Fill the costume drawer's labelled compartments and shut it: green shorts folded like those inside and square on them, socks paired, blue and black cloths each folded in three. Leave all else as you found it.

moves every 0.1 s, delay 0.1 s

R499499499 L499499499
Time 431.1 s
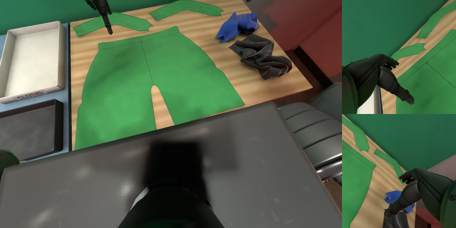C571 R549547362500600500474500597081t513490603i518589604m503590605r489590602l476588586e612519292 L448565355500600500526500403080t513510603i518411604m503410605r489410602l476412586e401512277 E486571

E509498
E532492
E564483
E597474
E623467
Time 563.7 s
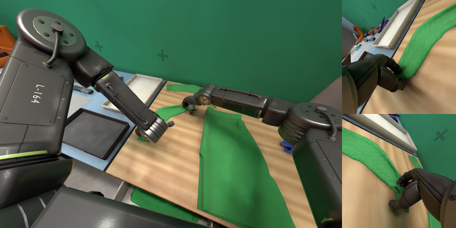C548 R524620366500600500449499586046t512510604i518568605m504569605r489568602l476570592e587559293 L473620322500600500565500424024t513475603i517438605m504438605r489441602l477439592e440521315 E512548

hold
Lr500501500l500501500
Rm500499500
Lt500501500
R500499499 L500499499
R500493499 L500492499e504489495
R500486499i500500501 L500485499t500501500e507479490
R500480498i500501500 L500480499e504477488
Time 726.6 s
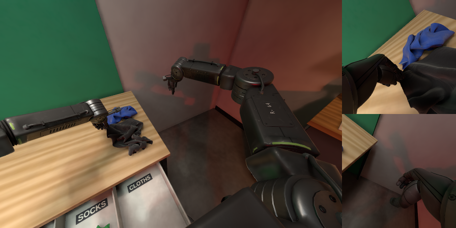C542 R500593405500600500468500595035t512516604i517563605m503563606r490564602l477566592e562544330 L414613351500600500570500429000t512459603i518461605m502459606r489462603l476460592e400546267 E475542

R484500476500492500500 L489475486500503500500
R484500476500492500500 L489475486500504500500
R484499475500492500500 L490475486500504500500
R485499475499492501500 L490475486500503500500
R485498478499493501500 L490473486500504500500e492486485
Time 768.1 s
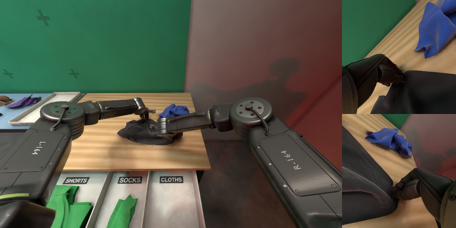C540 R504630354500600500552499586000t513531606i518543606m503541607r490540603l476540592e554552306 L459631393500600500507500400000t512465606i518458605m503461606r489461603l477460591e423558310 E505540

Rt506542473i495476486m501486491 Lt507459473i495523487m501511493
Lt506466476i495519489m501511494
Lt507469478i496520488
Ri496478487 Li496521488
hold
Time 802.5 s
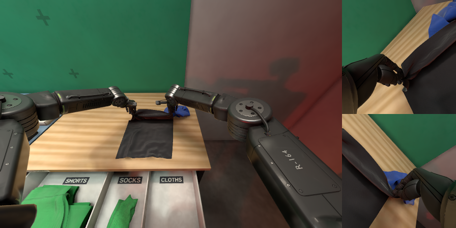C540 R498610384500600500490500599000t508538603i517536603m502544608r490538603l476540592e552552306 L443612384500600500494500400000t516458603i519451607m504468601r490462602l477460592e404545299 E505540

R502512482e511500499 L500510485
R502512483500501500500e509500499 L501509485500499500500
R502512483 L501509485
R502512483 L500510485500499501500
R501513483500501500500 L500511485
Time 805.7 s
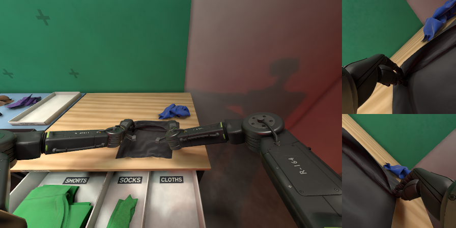C540 R499628365497591542494458590000t508537603i517535603m502544608r490538603l476540592e567564305 L443628368501591542498542409000t516458603i519452607m504468601r490462602l477460592e390562286 E505540

hold
Rt509532480i498486492m503485491r499502500l500502500 Lt502473481i496527487m500501499r499498500l500498500
Rt507513493i500502499m502498495r499509501l498509501 Lt500492494i498512495m499488503r499491501l498491501
Rt505488501i501519503m501512497r498522502l499519501 Lt498516501i498494498m499476504r499478502l498482501
Rt505479501i500523502m501513498r500519500l500519500 Lt497525502i499486499m499473504r500482500l501478500
Rt505474502i499521501m501514498r501511499l501512499 Lt496530503i498486498m500473504r501489499l502487499
Rt502485501i499513500m501509500r501506498l501506499 Lt497519501i499491499m500485501r501493498l502494499
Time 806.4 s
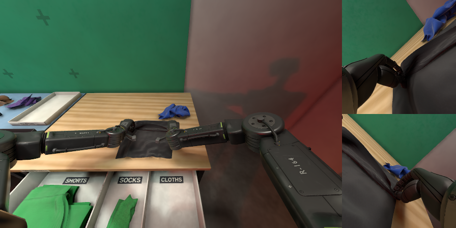C540 R499628365497591542495458590010t511530603i518550605m503554605r488556604l475556593e567564305 L443628368501591542498542409007t515468603i518446606m503450604r489445604l475443593e390562286 E505540

Rt500495500i500505500m500504500l501504499 Lt499506500i499498499m500495500l501498499
Rt500501500 Lt500499500i500501500
Rm500499500 Lm500502500r500499500l500499500
hold
hold
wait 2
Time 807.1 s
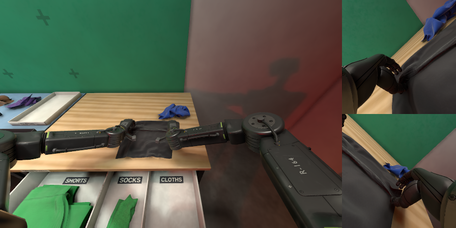C540 R499628365497591542495458590032t513517604i517562605m504561605r489562602l477563591e567564305 L443628368501591542498542409032t512483604i518438605m503438605r489438602l477436592e390562286 E505540

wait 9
R501494501496500500500 L500493500496500500500
R501488502492500499500 L500487502492500500500
R502484503490500499500 L499483503490500500500
R502483503489500499500 L499483503489500500500
R504484507488500500500 L495484506488500501500
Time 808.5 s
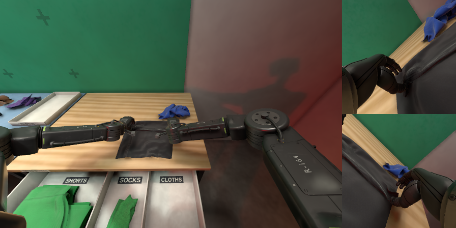C540 R500625366498594535494465593032t513517604i517562605m504561605r489562602l477563591e567560305 L442625368501594535498535406032t512483604i518438605m503438605r489438602l477436592e390559286 E505540

R507484511486500500500 L491484509486500501500
R509485514485500499500e496482501 L488484512485500501500e505487505
R509484515485500499500 L487484513484500501500e510478509
R509484515485500499500 L487484513484500500500e512482511
R509485513485500500500 L488485512486500500500
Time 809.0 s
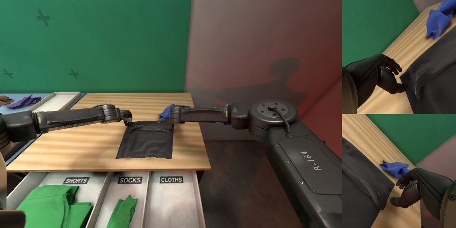C540 R503618371500599512494488599032t513517604i517562605m504561605r489562602l477563591e567553305 L437618372500599511497511401032t512483604i518438605m503439605r489438602l477436592e392551288 E505540

R506489509490499500500 L493489508490500500500
R503494503
R501498499499500500500
hold
hold
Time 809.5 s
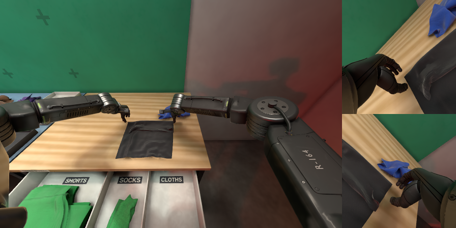C540 R504614374500600500494500600032t513517604i517562605m504561605r489562602l477563591e565551305 L434614375500600500497500400032t512483604i518438605m503439605r489438602l477436592e395546291 E505540

R501500499
hold
R496502501498498500500 L506502500498502500500
R487507503494495499500 L514507501494506501500
R479512505491492499500 L522511503491509501500
R475514506490490498500 L525513504490510502500
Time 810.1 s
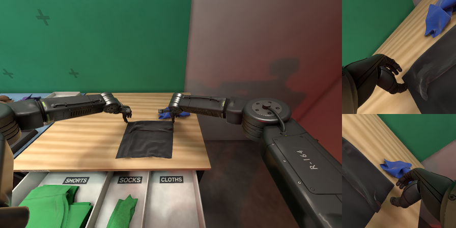C540 R501616375501600495490505599032t513517604i517562605m504561605r489562602l477563591e562552306 L437616376499600495493495400032t512483604i518438605m503439605r489438602l477436592e396546293 E505540

R474514507490490499500 L526514505490511502500
R473513507490490499500 L526514504489511502500
R479514503492492499500 L522513502491509501500
R488515497e471521493 L513513498
R497515494499498500500 L505513495
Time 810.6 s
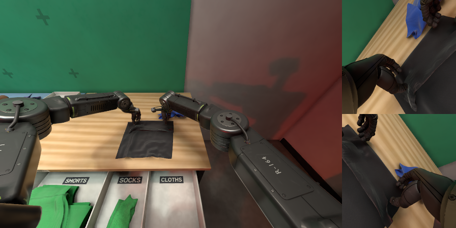C540 R490623377505598480476520595032t513517604i517562605m504561605r489562602l477563591e541562305 L448623377495598480478479405032t512483604i518438605m503439605r489438602l477436592e407550301 E505540

R501514493 L502513494
R503511492 L501510492
R502506489 L500506489
R503501487 L498502486e494496496
R503499486 L498500485
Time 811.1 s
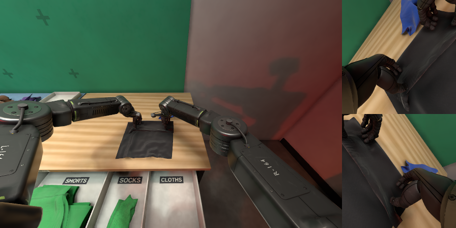C540 R490628374505598480475521595032t513517604i517562605m504561605r489562602l477563591e542566304 L448628374495598480477479405032t512483604i518438605m503439605r489438602l477436592e407552302 E505540

R503499486 L498499484
R503500486 L498500484
R503500485 L498500484
R503499484 L498500484
R504499483 L497499483
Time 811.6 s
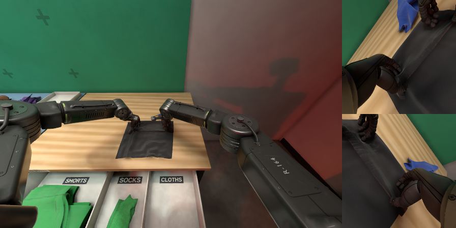C540 R491628368505598480475520595032t513517604i517562605m504561605r489562602l477563591e550565305 L447628367495598480478479405032t512483604i518438605m503438605r489438602l477436592e403550298 E505540

R504499483 L497499483
R504499483 L497499483
R504499483 L498499483
R504499482 L498499483
R504499482 L498499483
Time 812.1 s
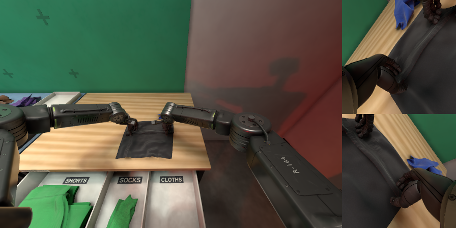C540 R492628361505598481475520595032t513517604i517562605m504561605r489562602l477563591e557564306 L445628360495598480478479405032t512483604i518438605m503438605r489438602l477436592e398549294 E505540

R503499483 L497499483
R503499483 L497499483e489506490
R504500483e509502499 L497499483
R504500483 L497500483
R504500483 L497500483
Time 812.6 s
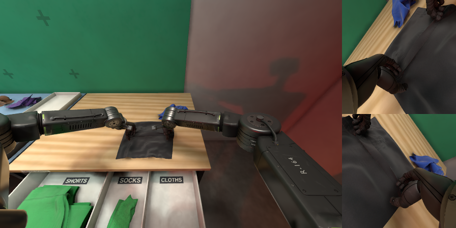C540 R494629354505598480475520595032t513517604i517562605m504561605r489562602l477563591e563564305 L444629353495598480477479405032t512483604i518438605m503438605r489438602l477436592e393551289 E505540

R504499484 L498499483
R503499483 L497499483
R503499483 L498499483
R503499483 L497499483
R503500483 L498499483
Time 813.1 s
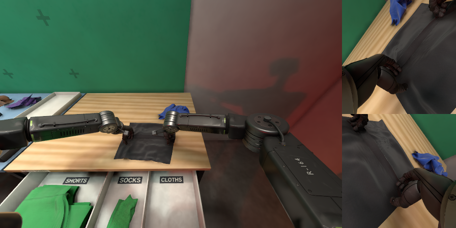C540 R495628347505598480475520595032t513517604i517562605m504562605r489562602l477563591e568564305 L442628346495598480478479405032t512483604i518438605m503438605r489438602l477436592e388552284 E505540

R505494481501502500500 L495493481502499500500
R508482479505504501500e514487498 L492482478505497499500
R510472476508507501500e516472498 L490472475508496498500
R512467474509508502500e514460497 L489468473509495498500
R510473478507507502500e510462497 L491473478507496498500
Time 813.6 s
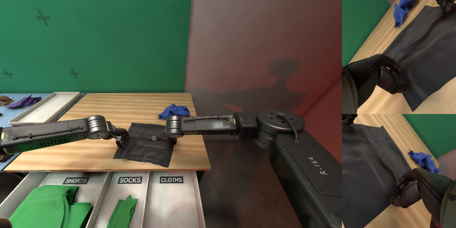C540 R498622338503599487481513597032t513517604i517562605m504561605r489562602l477563591e573560304 L439622336497599487481487403032t512483604i518438605m503438605r489438602l477436592e382552274 E505540

R506484487 L495484488
R503494496 L499494496501499500500
hold
hold
hold
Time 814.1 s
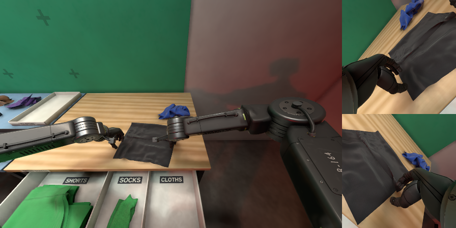C540 R500617334501600491485509599032t513517604i517562605m504561605r489562602l477563591e576550303 L437616333499600492484491402032t512483604i518438605m503438605r489438602l477436592e378553265 E505540

hold
hold
R501499499 L500499498
hold
R501499498
hold
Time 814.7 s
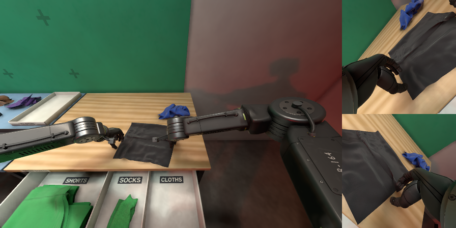C540 R500616334501600491485509598032t513517604i517562605m504561605r489562602l477563591e576550303 L437616332499600491484491402032t512483604i518438605m503438605r489438602l477436592e377553265 E505540

hold
hold
R496504500502505500500e488497503 L504504504502499500500
R492509501504510500500e479494505 L507510509503499500500
R488513502505514500500e471499507 L509514513504499499500
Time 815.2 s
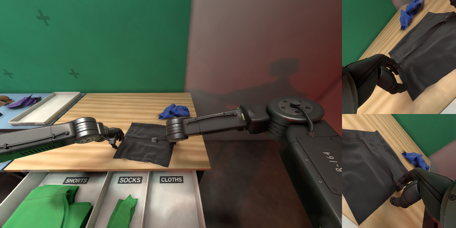C540 R499617334501600492488508599032t513517604i517562605m504561605r489562602l477563591e575549304 L437617333499600493484493402032t512483604i518438605m503438605r489438602l477436592e377553266 E505540

R488514503505515500500e470500506 L510514514504498499500
R488514502504515500500e467499505 L510513513505498499500e509500519
R489514502504514500500e467498504 L510513512505498500500
R493513503503509500500e477499502 L507513510
R498513504502504500500e488504501 L504513507
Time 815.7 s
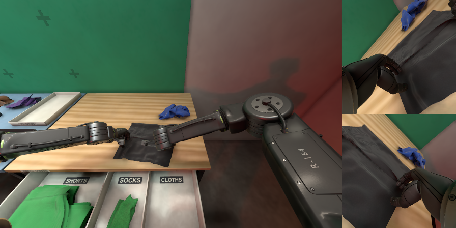C540 R493624336500600499511501599032t513517604i517562605m504561605r489562602l477563591e561549306 L442624340500600499487499401032t512483604i518438605m503438605r489438602l477436592e381554273 E505540

R501513504 L502513505
R502511505 L502511505
R502508505 L502508506
R502504507 L502503508
R502501508 L502500510
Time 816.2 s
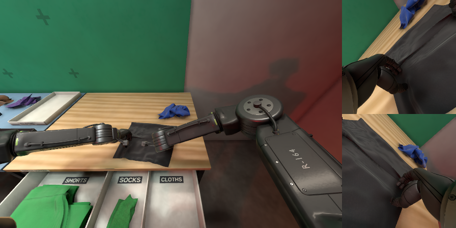C540 R493628338500600500513500599032t513517604i517562605m504561605r489562602l477563591e558550306 L442628343500600499487499401032t512483604i518438605m503438605r489438602l477436592e384555278 E505540

R502500508 L502499511
R502499508 L503499511e507497510
R502499508 L502499510e506496509
R502499507 L502500510
R502500507 L502500509
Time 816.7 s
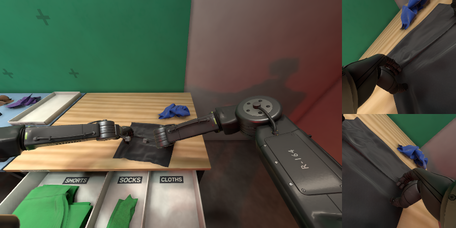C540 R494629343500600500513500599032t513517604i517562605m504561605r489562602l477563591e558551306 L443629348500600499487499401032t512483604i518438605m503439605r489438602l477436592e386554281 E505540

L502500507
hold
hold
hold
R501502499 L500502499
R501505500 L501505500
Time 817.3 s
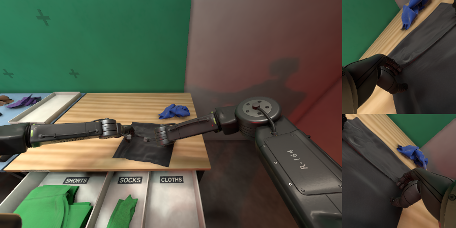C540 R494630344500600500513500599032t513517604i517562605m504561605r489562602l477563591e558552306 L443630351500600500487500401032t512483604i518438605m503439605r489438602l477436592e388554283 E505540

R500505500 L501505501
hold
hold
Rt500502500i500498500m500498500r500498500l500496500 Lt500498500i500502500m500502500r500503500l500502500
Rt500504500i500496500m500496500r500495500l500494500 Lt500496500i500504500m500504500r500505500l500505500
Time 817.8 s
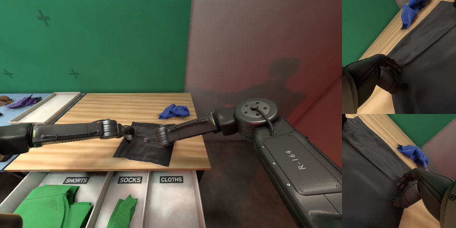C540 R494631345500600500513500599032t513517604i517561605m504561605r489562602l477563591e557553307 L443631352500600500487500401032t512484604i518439605m503439605r489438602l477436592e388555284 E505540

Rm500496500l500494500
Rt500504500i500496500m500496500r500495500l500495500 Lt500496500i500504500m500504500r500505500l500505500
Rt500504500i500496500m500496500r500495500l500495500 Lt500496500i500504500m500504500r500505500l500505500
Ri500496500m500496500r500495500l500495500 Lt500496500i500504500m500504500r500505500l500505500
Rt500504500i500496500m500496500r500495500l500495500 Lt501496500i500504500m500504500r500505500l500505500
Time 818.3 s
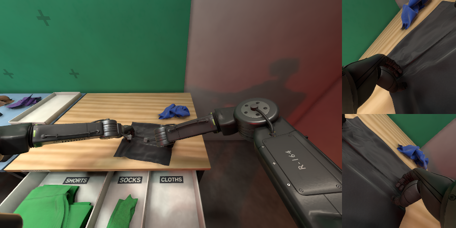C540 R494631345500600500513500599022t512521604i517556605m504555605r489554602l476554592e557553307 L443631352500600500487500401022t512480604i518444605m503445605r489446602l477444592e388555284 E505540

Rt500504500i500496500m500496500r500495500l500495500 Lt501495500i500504500m500504500r500505500l500505500
Rt500504500i500496500m500496500r500495500l501495500 Li500505500m500504500r500505500l500505500
Rt500504500i500496500m500495500r500495500l501495500 Lt500495500i500505500m500504500r500505500l500505500
Rt500505500i500496500m500495500r500495500l500495500 Lt500495500i500505500m500504500r500505500l500506500
Rt500505500i500496500m500495500r500495500l500495500 Lt500495500i500505500m500504500r500505500l500506500
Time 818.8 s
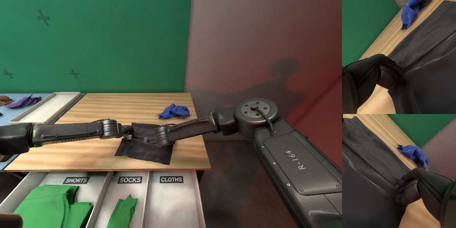C540 R494631345500600500513500599012t512525604i517550605m504549605r489546602l477547592e558553307 L443631352500600500487500401011t513474605i518450605m503451605r489453602l477452592e388555284 E505540

Rt500505500i500496500m500495500r500495500l500495500 Lt500495500i500505500m500504500r500505500l500506500
Rt500506500i500495500m500495500r500495500l500496500 Lt500494500i500506500m500504500r500505500l500505500
Rt500506500i500495500m500495500r501496500 Lt500494500i500506500m500504501r500505500
Rt500502500i500495500m500494500 L500502499500500500500t500494499i500507498m500505500
Rt500502499i500494499m500499499 Lt500492500i500507498m500505500
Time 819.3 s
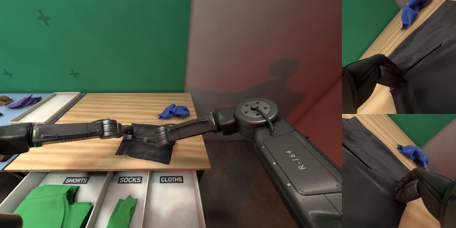C540 R494630345500600500513500599004t512528606i517544606m503544606r489539602l476540592e557553307 L443631352500600500487500401001t512469605i518456606m503457606r489461602l476460592e388555285 E505540

Ri500494498r500499500 L500502499t501489497i499506498m500502499
Rt501521493i499492497m500495497 Lt503472488i498514494m501507496
Rt504535484i499486493m501490496 Lt506460476i497522488m501512493
R501502499t506542475i498480489m501488494 Lt507457472i496525486m501513493
Ri499480488
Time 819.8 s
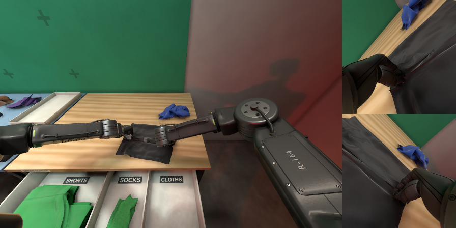C540 R494631345500600500513500599000t513531605i516541605m504542605r490538602l476540592e557553307 L443631352500600500487500401000t512467605i518458605m504459606r489462602l476460592e388555284 E505540

hold
Ri498479488
hold
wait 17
R501495499 L501495499
R501488499 L501488499
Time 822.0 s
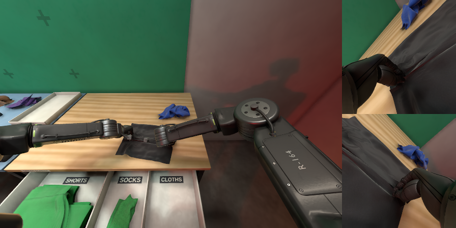C540 R494630345500600500513500599000t514532605i518542605m504542605r490538602l476540592e558553307 L443631352500600500487500401000t512466605i519458605m503460606r489462602l476460592e388555284 E505540

R501482499 L501482499
R501480498 L501479498
R501480498 L501479498
R501479499e500487499 L501478499
R501475502e502484498 L500475501
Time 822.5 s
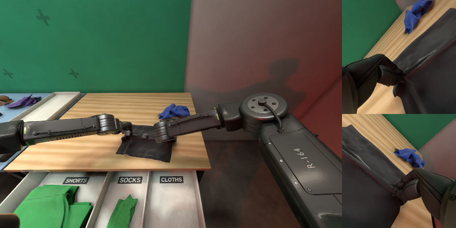C540 R494623344500600500513500599000t514533604i518543605m504541605r490538602l476540592e559549306 L443623351500600500487500401000t512466605i519458605m503460606r489462602l476460592e387552282 E505540

R502470504e503481497 L501470504
R502466505 L501466505e501485499
R502465505 L502465505
R502465506e499473494 L502465505
R502466506e497472493 L502465505
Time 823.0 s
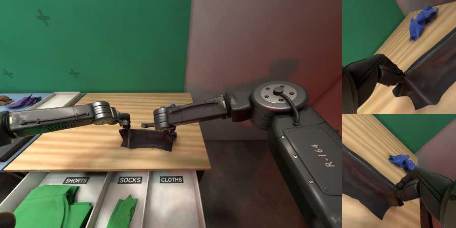C540 R494609346500600500513500599000t514533604i518543605m504541605r490538602l476540592e561540305 L444609353500600500487500401000t512466605i519458605m503460606r489462602l476460592e386547281 E505540

R501465506 L501465505
R501465505 L501465504
R502465505 L502465504
R503466505500499500500e500480493 L502465503500499500500
R502465505e497474490 L502465503
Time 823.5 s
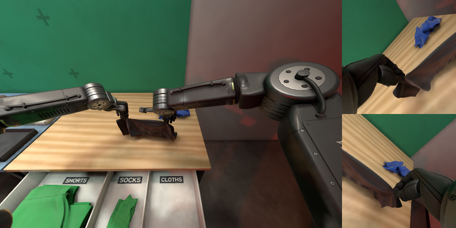C540 R495593349500600500513500599000t514533604i518543605m504541605r490538602l476540592e561530302 L444593356500600500487500401000t512466605i519458605m503460606r489462602l476460592e387542280 E505540

R502465505e497477491 L501466502500499500500
R501465504500499500500e499483492 L502465502500499500500
R502465505500498500500 L502465502500498500500
R502466505e499487493 L502465502
R502466505e496482490 L502465502
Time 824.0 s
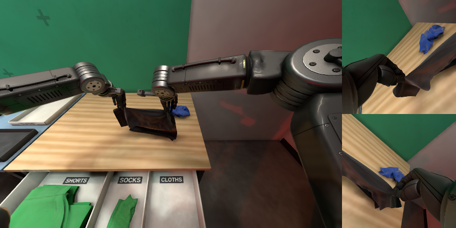C540 R495579352500600500511500599000t514533604i518543605m504541605r490538602l476540592e561520298 L444579357500600500489500401000t512466605i519458605m503460606r489462602l476460592e388537280 E505540

R502465504501499500500e495482490 L502466502500499500500
R501465504501498500500e497486492 L501465502501498500500
R502465504500498500500e497491495 L501465502
R502467505e495490494 L502467502
R502478503500499500500e495492495 L502477501500499500500
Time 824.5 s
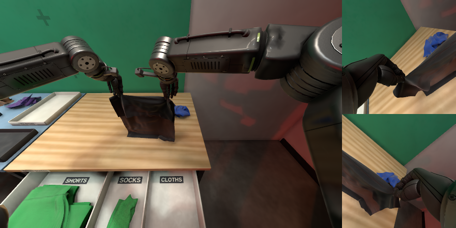C540 R495562355500600500508500600000t514533604i518543605m504541605r490538602l476540592e560513294 L445562359500600500492500400000t513466605i519458605m503460606r489462602l476460592e391531281 E505540

hold
hold
R501499499
hold
hold
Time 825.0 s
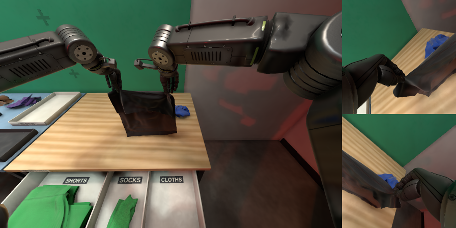C540 R495558356500600500507500600000t514533604i518543605m504541605r490538602l476540592e559511292 L445558360500600500492500400000t513466605i519458605m503460606r489462602l476460592e392529281 E505540

hold
hold
hold
hold
L501499499
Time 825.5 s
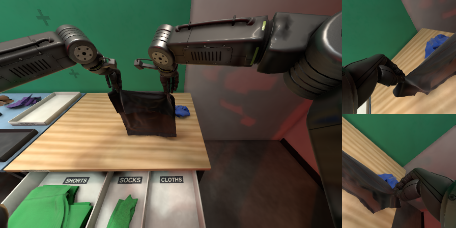C540 R495558356500600500507500600000t514533604i518543605m504541605r490538602l476540592e559511292 L445558359500600500492500400000t513466605i519458605m503460606r489462602l476460592e392529281 E505540

hold
hold
hold
hold
hold
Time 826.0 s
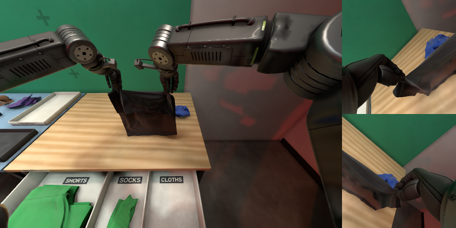C540 R495558356500600500507500600000t514533604i518543605m504541605r490538602l476540592e559511292 L445558360500600500492500400000t513466605i519458605m503460606r489462602l476460592e392529281 E505540

hold
hold
hold
hold
hold
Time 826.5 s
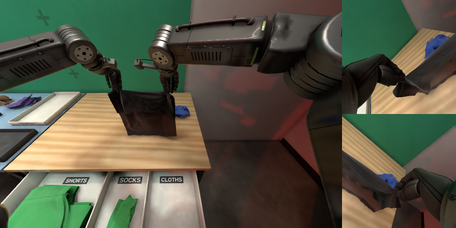C540 R495558356500600500507500600000t514533604i518543605m504541605r490538602l476540592e559511292 L445558360500600500492500400000t513466605i519458606m503460606r489462602l476460592e392529281 E505540

hold
hold
hold
hold
hold
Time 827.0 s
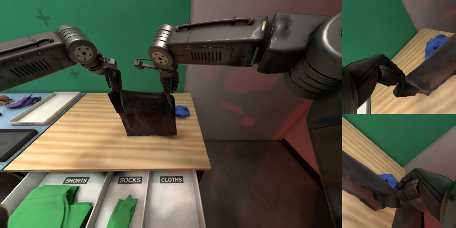C540 R495558356500600500507500600000t514533604i518543605m504541605r490538602l476540592e559511292 L445558360500600500492500400000t513466605i519458606m503460606r489462602l476460592e392529281 E505540

hold
hold
hold
hold
hold
hold
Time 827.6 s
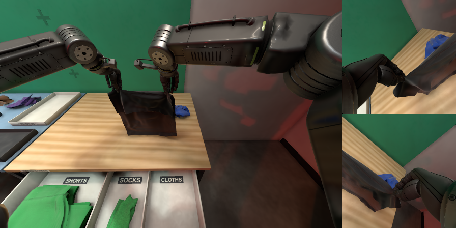C540 R495558356500600500507500600000t514533604i518543605m504541605r490538602l476540592e559511292 L445558360500600500492500400000t513466605i519458606m503460606r489462602l476460592e392529281 E505540

hold
hold
hold
R510498493 L510498493e504491500
R520496487 L520496487e507484499
R527495482 L527494483e509483500
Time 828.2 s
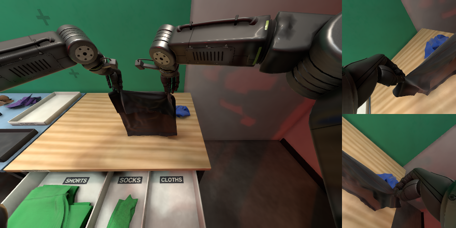C540 R497558355500600500507500600000t514533604i518543605m504541605r490538602l476540592e560511291 L447558358500600500492500400000t513466605i519458606m503460606r489462602l476460592e393528281 E505540

R529495481e525489486 L528494481e509487502
R527495482e522486483 L527495482e510486501
R526495483e522488483 L526495483e512483501
R526495483e524492485 L526495483e513483501
R527495482 L527495482e513485502
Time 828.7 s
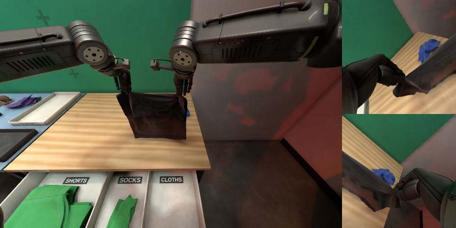C540 R508556348500600501507499600000t514533604i518543605m504541605r490538602l476540592e572505285 L457556352500600500492500400000t513466605i519458606m503460606r489462602l476460592e396521281 E505540

R528495482 L528495482e514484501
R527495482 L527495482e516481500
R527495483 L527495482e516481500
R527495483 L527495482
R527495483e522497480 L527495482
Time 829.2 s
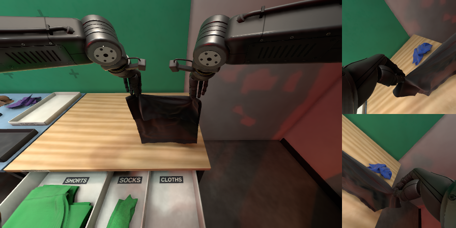C540 R521554340500600500507500600000t514533604i518543605m504541605r490538602l476540592e584504278 L470554344500600500492500400000t513466605i519458606m503460606r489462602l476460592e402512281 E505540

R527495482e520494477 L526495483
R526495482e520495477 L526495482e519483500
R524495483e520500480 L525495483e521480496
R517497488 L517496488e516485496
hold
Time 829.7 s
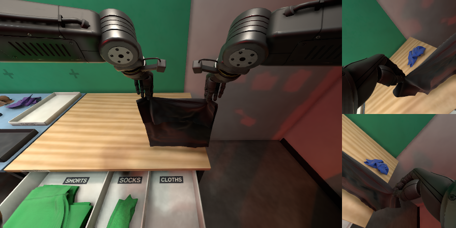C540 R533552333500600501507499600000t514533604i518543605m504541605r490538602l476540592e594502268 L482552337500600500492500400000t513466605i519458606m503460606r489462602l476460592e410505281 E505540

hold
hold
L499500499
hold
hold
